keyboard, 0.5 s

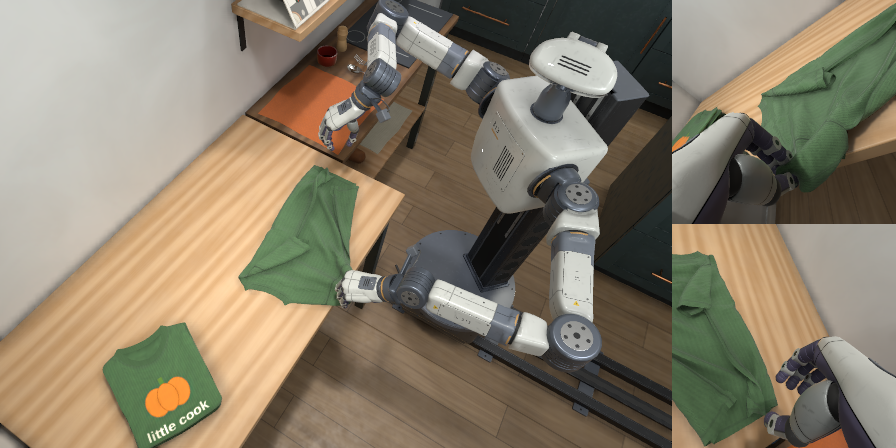R 74 924 889, 7 100 2, -98 7 -19, 34, tips 15 22 125, 21 72 126, 4 72 125, -12 72 122, -27 74 109. L 107 1077 518, -19 98 11, 94 21 -27, 0, tips 15 -39 125, 22 -53 126, 4 -52 126, -13 -47 122, -28 -49 109. Base. Camera 1917, 6 83 56, 100 -7 0

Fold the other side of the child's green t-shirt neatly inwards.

R> d2 f1 s51 q6 L> d37 s46 q5 B 0 0 -5.3
